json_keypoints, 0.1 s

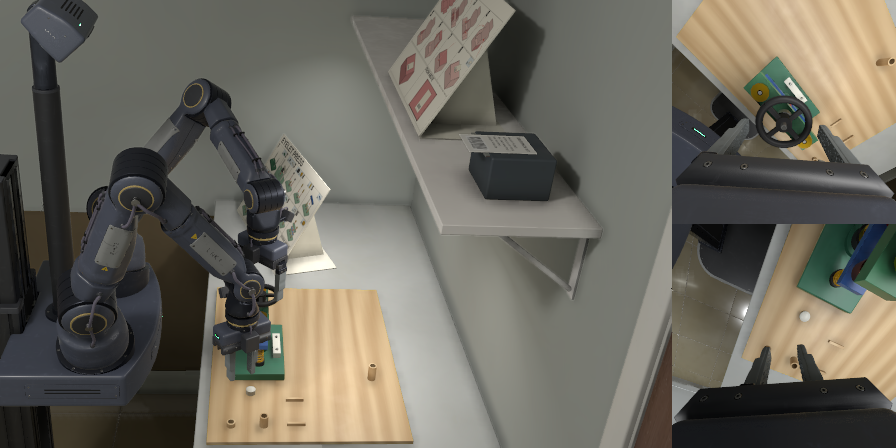R 367 -217 111, 0 0 -100, 87 49 0, 37. L 408 -27 202, 0 0 -100, 71 -71 0, 99. Base. Camera 354 -1588 1190, 12 88 -47, 99 -9 8
{"right": {"points": [366.8, -217.0, 231.2, 342.1, -230.7, 111.1, 391.6, -202.6, 111.2]}, "left": {"points": [407.6, -27.0, 321.6, 449.7, -69.1, 201.7, 365.8, 14.8, 201.5]}, "base": [0.0, 0.0, 0.000]}

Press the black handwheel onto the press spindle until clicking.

{"right": {"points": [366.8, -216.9, 231.0, 342.1, -230.7, 111.0, 391.6, -202.6, 111.1]}, "left": {"points": [407.4, -27.0, 310.0, 449.7, -69.2, 190.2, 365.8, 14.7, 189.7]}, "base": [0.0, -0.1, 0.000]}
